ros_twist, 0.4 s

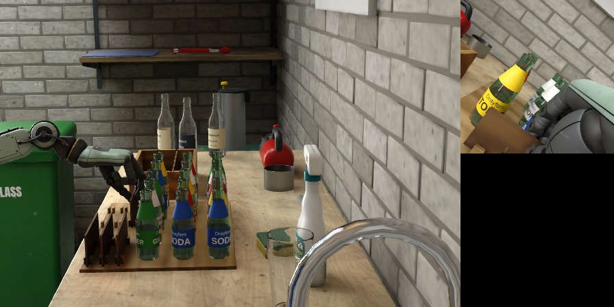R 306 -424 973, 12 -39 -91, 28 -87 41, 0, tips 19 47 149, 31 66 150, 9 66 150, -13 49 71. Base. Camera -1303 -1178 1466, 93 29 -22, 29 -96 -1

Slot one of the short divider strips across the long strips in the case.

twist: {linear: {x: -0.004, y: 0.013, z: 0.053}, angular: {x: 0.33, y: 0.11, z: 0.00}}
gripper: {position: 0.000}
thumb: {thumb_x: 0.000, thumb_y: 0.000, thumb_z: 0.000}
index: {index_x: 0.000, index_y: 0.000, index_z: 0.000}
middle: {middle_x: 0.000, middle_y: 0.000, middle_z: 0.000}
ring: {ring_x: 0.000, ring_y: 0.001, ring_z: -0.004}
cmd_vel: {linear: {x: 0.000, y: 0.000}, angular: {z: 0.000}}
